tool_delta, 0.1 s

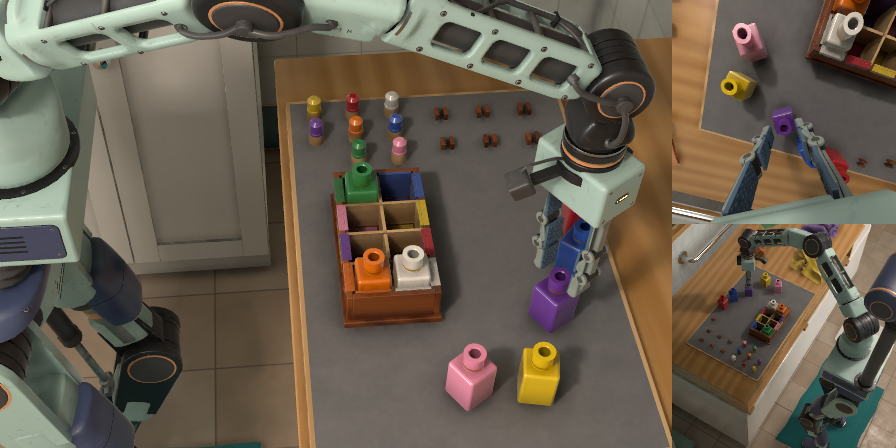R 256 926 741, 0 100 0, -61 1 80, 40. Base. Camera 1037, 0 76 65, 100 0 0

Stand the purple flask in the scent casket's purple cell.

R499501515500500501500
